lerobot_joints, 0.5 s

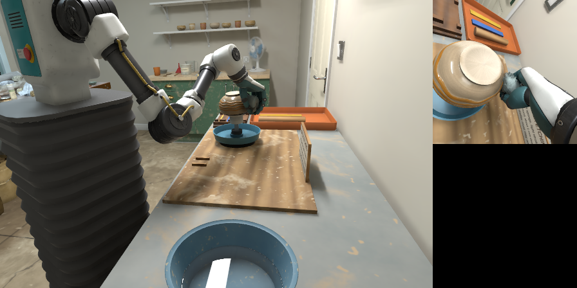R joints 9 28 115 12 -91 20, 451 -387 154, -6 -11 -99, 97 -26 -3, 0, tips 17 46 121, 22 59 125, 4 56 125, -13 51 122, -28 54 109. Torso joints 449. Base. Camera -405 -890 412, 73 58 -36, 60 -80 -5
{"j1.pos": 9.4, "j2.pos": 28.4, "j3.pos": 115.4, "j4.pos": 11.8, "j5.pos": -91.5, "j6.pos": 20.1, "grip.pos": 0, "thumb_x.pos": 16.6, "thumb_y.pos": 46.0, "thumb_z.pos": 121.4, "index_x.pos": 22.1, "index_y.pos": 58.7, "index_z.pos": 125.4, "middle_x.pos": 4.3, "middle_y.pos": 55.6, "middle_z.pos": 124.8, "ring_x.pos": -12.7, "ring_y.pos": 51.4, "ring_z.pos": 121.9, "little_x.pos": -27.9, "little_y.pos": 53.7, "little_z.pos": 109.3, "t1.pos": 448.8, "forward.pos": 0.0, "left.pos": 0.0, "turn_left.pos": 0.0}

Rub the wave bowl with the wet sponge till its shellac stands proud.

{"j1.pos": 6.6, "j2.pos": 24.0, "j3.pos": 118.8, "j4.pos": -0.6, "j5.pos": -95.2, "j6.pos": 29.6, "grip.pos": 0, "thumb_x.pos": 18.2, "thumb_y.pos": 66.7, "thumb_z.pos": 110.8, "index_x.pos": 20.2, "index_y.pos": 41.3, "index_z.pos": 118.4, "middle_x.pos": 4.4, "middle_y.pos": 48.0, "middle_z.pos": 121.2, "ring_x.pos": -12.7, "ring_y.pos": 51.5, "ring_z.pos": 122.0, "little_x.pos": -27.9, "little_y.pos": 53.7, "little_z.pos": 109.3, "t1.pos": 448.8, "forward.pos": 0.1, "left.pos": 0.2, "turn_left.pos": 0.0}
